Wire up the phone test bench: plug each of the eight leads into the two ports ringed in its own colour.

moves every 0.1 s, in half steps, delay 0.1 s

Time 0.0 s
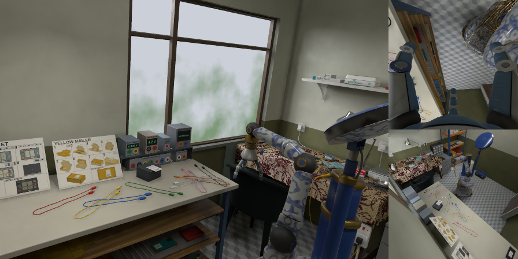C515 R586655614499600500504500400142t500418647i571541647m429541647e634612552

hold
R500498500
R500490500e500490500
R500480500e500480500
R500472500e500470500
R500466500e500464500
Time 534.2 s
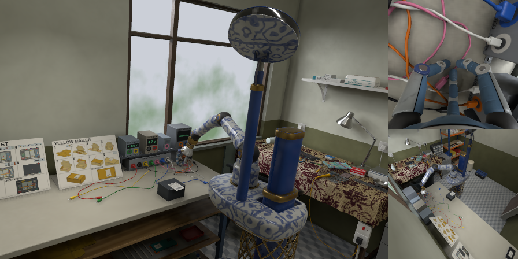C515 R493700746463593506468481593015t500485647i513508647m486508647e555599686

R508486508500496500500
R514494511m498501500
R516500513499496499500
R516500513500496500500m499500500
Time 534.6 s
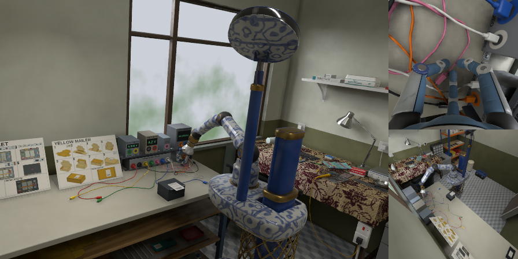C515 R495698748463593505466482592018t500484647i514509647m484509647e557598687

R511500508500496500500m499500500
R507500504
Rm499500500
hold
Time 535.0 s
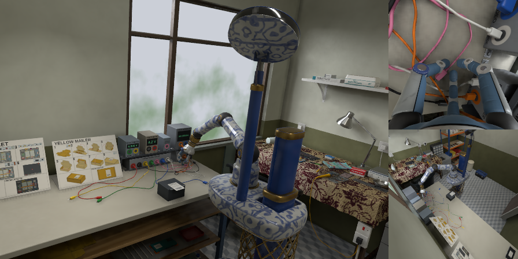C515 R496698749463593504464482591018t500484647i514509647m485509647e558600688

Rm499499500
R500500500
Rt500497500i502501500m496500500
Rm496501501
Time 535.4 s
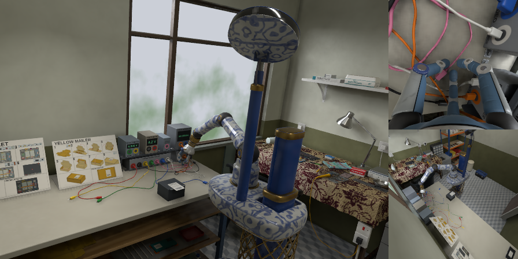C515 R496698749463593504464482591017t500484647i514509647m486509646e558600688

Rt500498500m495501501
Rm496501501
Rm496501501
R507500501501496501500
R513498504501492504500
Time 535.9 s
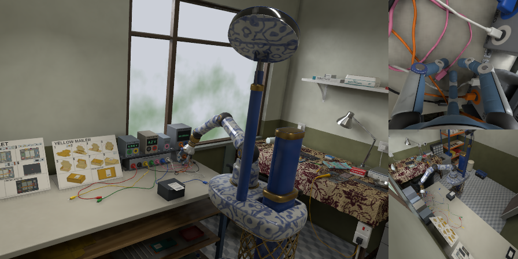C515 R496698749463593504464482591022t500481647i516510647m484509647e558600688

R516498507501490507500
R514500506500490506500
R511506503500494503500
R507510501
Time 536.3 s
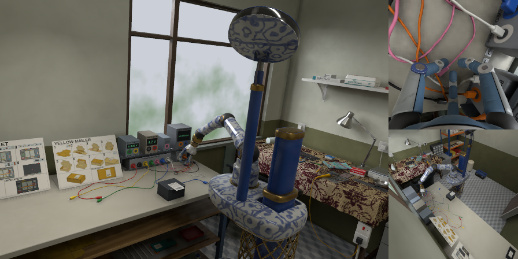C515 R499698750460592502458480588022t500481647i516510647m483509647e562601689

R504512499
R503510500
R503506500
hold
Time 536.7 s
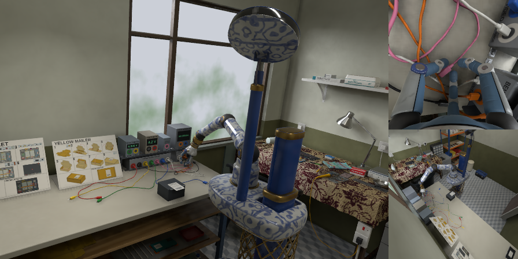C515 R500700750459591502458479588022t500481647i516510647m484510647e562602690

hold
hold
hold
hold
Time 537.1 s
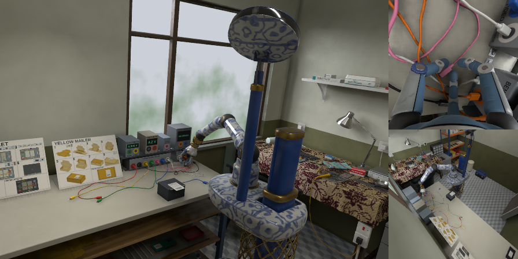C515 R500701750459591502458479588022t500482646i516510647m484510647e562602690

Rt500499500
hold
Rm496499500
R500502500t500502500i497498500m501498500
